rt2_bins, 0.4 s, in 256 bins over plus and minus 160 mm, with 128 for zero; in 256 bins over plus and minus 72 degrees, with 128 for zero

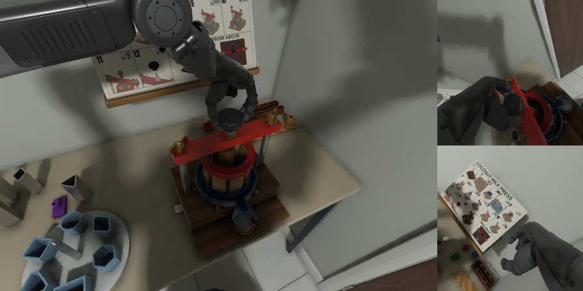R 590 -331 503, 21 15 -97, 79 56 26, 22, tips 14 21 124, 15 73 126, 6 43 74, -10 40 66, -21 39 59. L 427 -120 302, 1 0 -100, -20 98 0, 47, tips 16 -15 124, 25 -77 126, 6 -77 126, -10 -43 56, -22 -42 51. Base. Head -13 43. Camera 113 -21 576, 65 -16 -74, -22 -98 2

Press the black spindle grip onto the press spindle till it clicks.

0 128 128 128 128 128 128 196 128 128 128 128 128 128 128 128 128 128 128 128 128 128 128 129 128 128 128 128 128 117 127 151 133 130 113 131 128 114 132 128 128 128 128 128 128 128 128 128 128 128
